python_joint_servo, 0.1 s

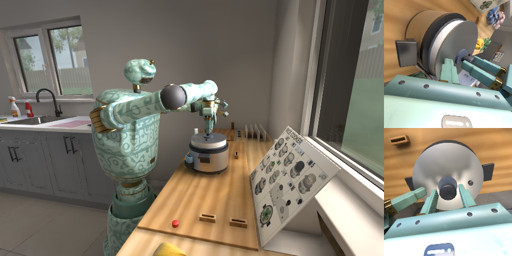R joints 118 5 -91 83 -111 112 37, 479 35 227, 0 0 -100, 7 -100 0, 50. L joints 89 54 -71 112 133 -74 -106, 477 108 202, 1 -72 -70, 1 -70 72, 0. Torso joints 252. Base. Camera 615 -840 457, -24 94 -24, 97 24 -3
right.servo_j([2.055, 0.089, -1.595, 1.453, -1.936, 1.963, 0.653])
right.gripper.move(0.050)
left.servo_j([1.548, 0.936, -1.232, 1.952, 2.317, -1.295, -1.850])
left.gripper.move(0.000)
torso.move(0.252)
base.move(0.000, 0.000, 0.000)

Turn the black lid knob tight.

right.servo_j([2.085, 0.088, -1.634, 1.452, -1.878, 1.916, 0.152])
left.servo_j([1.544, 0.932, -1.240, 1.950, 2.307, -1.297, -1.848])
